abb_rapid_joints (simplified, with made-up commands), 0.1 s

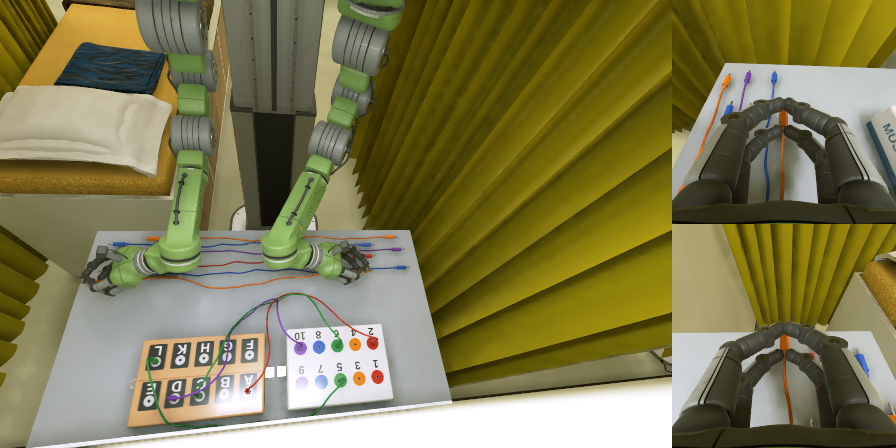R joints 0 -26 75 40 85 108 -34, 469 -413 68, 2 -87 -50, -100 -2 0, 0, tips 18 -5 146, 18 5 146, -18 8 147, -18 -8 147. L joints -26 -15 79 20 70 141 -35, 462 231 70, -1 87 -50, 100 1 0, 0, tips 18 5 146, 18 -6 147, -18 -9 147, -18 8 147. Torso joints 741. Base. Camera 795 4 851, -51 19 -84, 10 98 16
T_ROB_R: MoveAbsJ [-0.3,-25.6,75.2,40.0,85.4,108.2,-34.4], v10, fine, tool0;
T_ROB_R: g_MoveTo 0.0;
T_ROB_R: Set_thumb [18.4,-5.0,145.7];
T_ROB_R: Set_index [18.4,5.5,146.0];
T_ROB_R: Set_middle [-18.4,8.2,146.6];
T_ROB_R: Set_ring [-18.4,-7.9,146.7];
T_ROB_L: MoveAbsJ [-25.6,-14.9,78.9,20.2,70.3,140.5,-35.2], v10, fine, tool0;
T_ROB_L: g_MoveTo 0.0;
T_ROB_L: Set_thumb [18.4,4.7,146.4];
T_ROB_L: Set_index [18.4,-5.7,146.6];
T_ROB_L: Set_middle [-18.4,-8.6,146.6];
T_ROB_L: Set_ring [-18.4,7.5,146.7];
Set_torso [740.8];
Set_base [0.0,0.0,0.0];

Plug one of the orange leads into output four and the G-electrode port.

T_ROB_R: MoveAbsJ [-0.3,-25.6,75.2,39.9,85.3,108.3,-34.4], v10, fine, tool0;
T_ROB_R: Set_thumb [18.4,10.5,138.2];
T_ROB_R: Set_index [18.4,-17.1,133.5];
T_ROB_R: Set_middle [-18.4,-16.8,133.1];
T_ROB_R: Set_ring [-18.4,16.7,133.2];
T_ROB_L: MoveAbsJ [-25.6,-14.8,78.8,20.1,70.2,140.6,-35.2], v10, fine, tool0;
T_ROB_L: Set_thumb [18.4,-11.8,137.4];
T_ROB_L: Set_index [18.4,18.4,133.1];
T_ROB_L: Set_middle [-18.4,15.4,133.6];
T_ROB_L: Set_ring [-18.4,-17.0,133.2];
Set_base [0.1,0.0,0.0];
